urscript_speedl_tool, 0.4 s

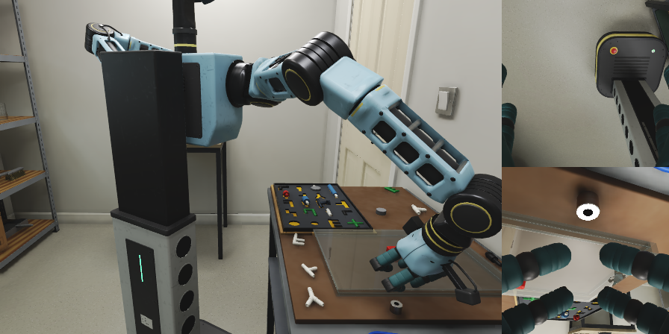R 269 357 490, -16 87 47, -94 1 -33, 17, tips 19 -16 109, 19 17 109, -19 16 109, -19 -17 109. L -274 176 1339, 0 100 0, 86 0 -51, 112, tips 19 66 131, 19 -66 131, -19 -66 131, -19 66 131. Base. Camera 430, 0 29 96, 100 -1 0

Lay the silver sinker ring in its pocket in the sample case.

speedl(in_tool([0.011, 0.002, 0.009, 0.00, 0.01, 0.01]), a=5) # right
rq_move(216) # right
set_thumb([0.000, 0.000, 0.000]) # right
set_index([0.000, 0.000, 0.000]) # right
set_middle([0.000, 0.000, 0.000]) # right
set_ring([0.000, 0.000, 0.000]) # right
speedl(in_tool([0.000, 0.000, 0.000, 0.00, 0.00, 0.00]), a=5) # left
rq_move(0) # left
set_thumb([0.000, 0.000, 0.000]) # left
set_index([0.000, 0.000, 0.000]) # left
set_middle([0.000, 0.000, 0.000]) # left
set_ring([0.000, 0.000, 0.000]) # left
set_base([0.000, 0.000, 0.000])
